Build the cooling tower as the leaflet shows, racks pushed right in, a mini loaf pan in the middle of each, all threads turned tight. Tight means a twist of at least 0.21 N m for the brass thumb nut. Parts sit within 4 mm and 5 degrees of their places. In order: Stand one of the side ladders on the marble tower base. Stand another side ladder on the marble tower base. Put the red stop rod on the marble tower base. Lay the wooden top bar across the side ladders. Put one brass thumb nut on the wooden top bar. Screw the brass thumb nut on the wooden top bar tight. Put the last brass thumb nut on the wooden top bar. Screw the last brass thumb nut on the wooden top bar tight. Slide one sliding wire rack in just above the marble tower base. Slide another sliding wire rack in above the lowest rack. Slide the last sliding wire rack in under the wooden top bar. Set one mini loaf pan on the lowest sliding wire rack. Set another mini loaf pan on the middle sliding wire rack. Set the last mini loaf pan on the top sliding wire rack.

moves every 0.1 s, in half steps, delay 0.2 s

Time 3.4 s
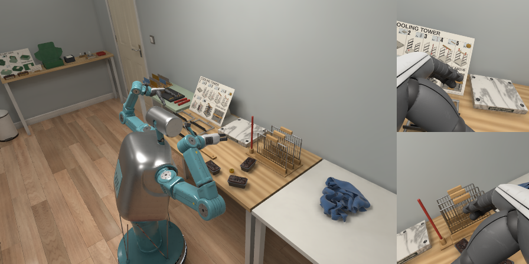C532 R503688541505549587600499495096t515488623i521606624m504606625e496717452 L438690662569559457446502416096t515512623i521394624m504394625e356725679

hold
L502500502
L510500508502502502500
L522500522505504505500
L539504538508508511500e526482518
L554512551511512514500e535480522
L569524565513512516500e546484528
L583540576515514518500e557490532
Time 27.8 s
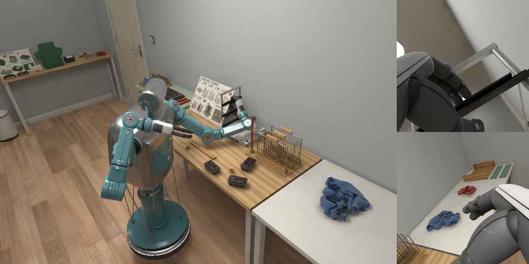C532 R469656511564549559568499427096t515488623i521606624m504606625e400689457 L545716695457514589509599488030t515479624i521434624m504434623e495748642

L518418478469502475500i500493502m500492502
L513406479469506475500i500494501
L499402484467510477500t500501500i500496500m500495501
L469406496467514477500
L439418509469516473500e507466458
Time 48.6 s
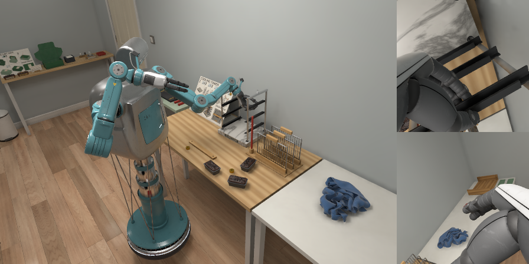C532 R469604511564549559568499427096t515488623i521606624m504606625e395639465 L577708659584515448510401489010t515467624i521442625m504443625e487685630

L500512500
L500514500
L500514500
hold
Li500506498m500503499
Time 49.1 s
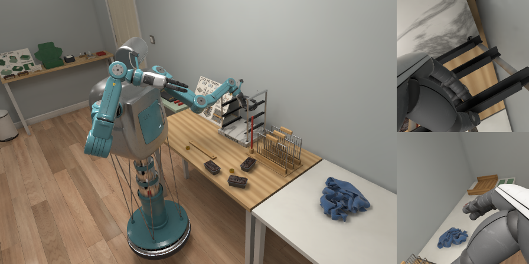C532 R468604511564549559568499427096t515488623i521606624m504606625e395639465 L576709659585514448509401489010t515469624i521444624m504444625e486686630

hold
L500510502
L500502502
L500496502
L502488500t503480493
L502484500t502481494
L500486500i499509496m500506497
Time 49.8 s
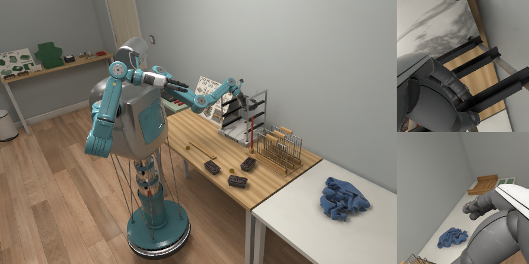C532 R469604511564549559568499427096t515488623i521606624m504606625e395639465 L576709659584515448510401489010t515468624i521443625m504443625e486686630

hold
hold
hold
L497494494504502501500
L493492493507502503500
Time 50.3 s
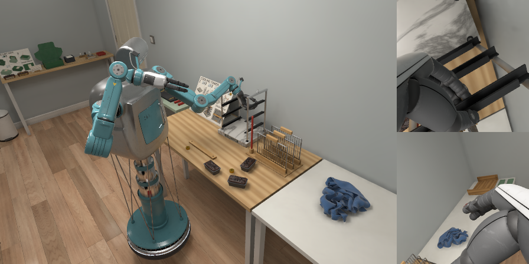C532 R469604511564549559568499427096t515488623i521606624m504606625e395639465 L576707659584515448510401489010t515466624i520441625m504442625e487685630

L495494493
hold
L500498500
hold
hold
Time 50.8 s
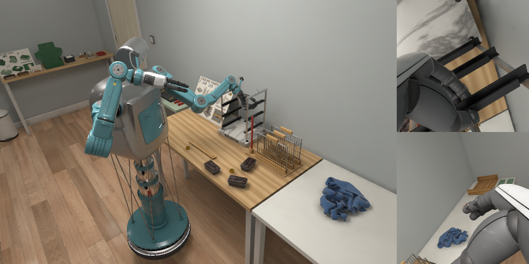C532 R469604511564549559568499427096t515488623i521606624m504606625e395639465 L576706658584517448512402486010t515466624i520441625m504442625e486685629

hold
L506500501500502500500
L510500500
hold
hold
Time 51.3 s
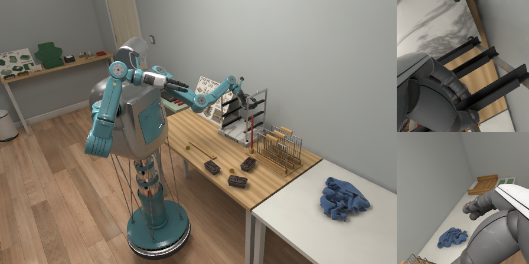C532 R469604511564549559568499427096t515488623i521606624m504606625e395639465 L576706658583517448512402486010t515466624i520441625m504442625e487684629

hold
hold
L502504500
L504508499
L502508500t501484494
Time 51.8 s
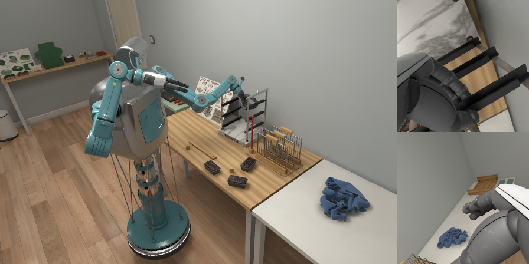C532 R469604511564549559568499427096t515488623i521606624m504606625e395639465 L577706658583517447511402486010t515466624i520441625m504442625e487684630

L500508500
L500508500
L500508500
L500506500
L500508500
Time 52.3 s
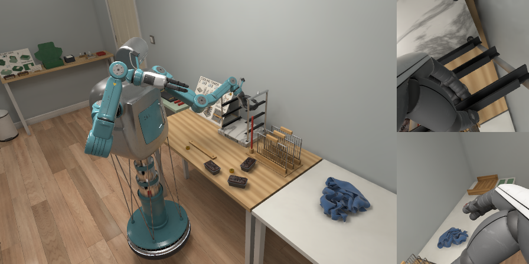C532 R469604511564549559568499427096t515488623i521606624m504606625e395639465 L577708658583517447511402486010t515467624i520441625m504442625e487685630

L500510500
L500512500
hold
Li500507498m501504498
hold
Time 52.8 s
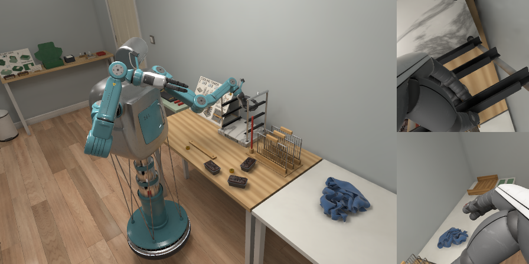C532 R468604511564549559568499427096t515488623i521606624m504606625e395639465 L577709658583517447511402486010t515469624i520443624m504444625e486685630

hold
L500502502
L500494502
L502486502
L502482500
L500486500
hold
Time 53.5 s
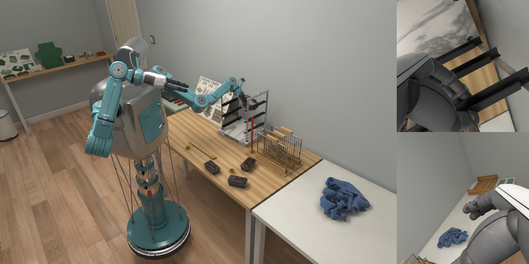C532 R469604511564549559568499427096t515488623i521606624m504606625e395639465 L577707658583518447512402486010t515467624i521442625m505442625e487685630

L500498500
hold
L500498498500498500500
L495498495500496500500e491508494
L492498491500494500500e486512490
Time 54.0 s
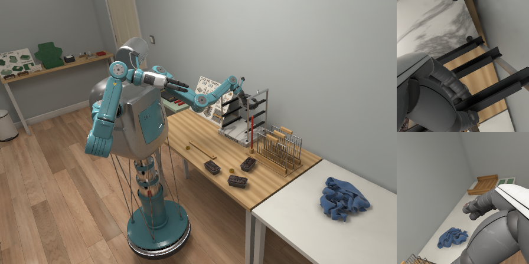C532 R469604511564549559568499427096t515488623i521606624m504606625e395639465 L577706658583518448512402486010t515467623i521442625m505442625e487684630

L495498493500494500500e490510492
Le497504494
hold
hold
L498502500
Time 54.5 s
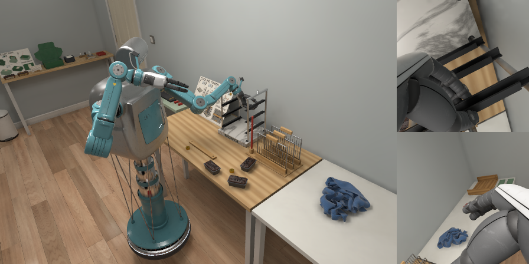C532 R469604511564549559568499427096t515488623i521606624m504606625e395639465 L576706657585518451512402486010t515467623i521442625m505442625e485686628

L496506499
L496510499
L498510498
L500510500
L500510500e494512509
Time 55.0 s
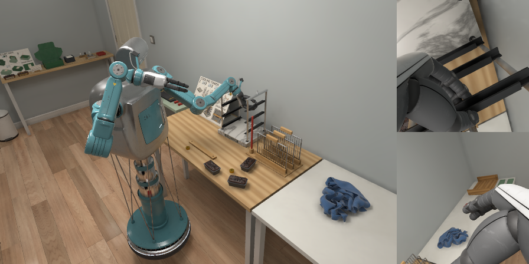C532 R469604511564549559568499427096t515488623i521606624m504606625e395639465 L576708657585518451512402486010t515467623i521442625m505442625e485687628

L498512498t503483495i500509497m500507498e490516512
L500508500e492514510
hold
hold
hold
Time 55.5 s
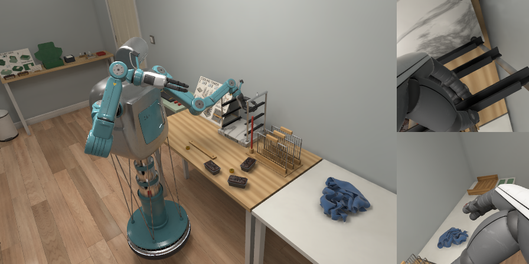C532 R469604511564549559568499427096t515488623i521606624m504606625e395639465 L576710656585518451512402486010t515466624i521441625m504442626e483689630

L498510502
L499520504
L499526504
L501524504t502488496i499508497m500505497
L500516502t500496499i500503499m500502499
Lt500501500i500499500m500499500
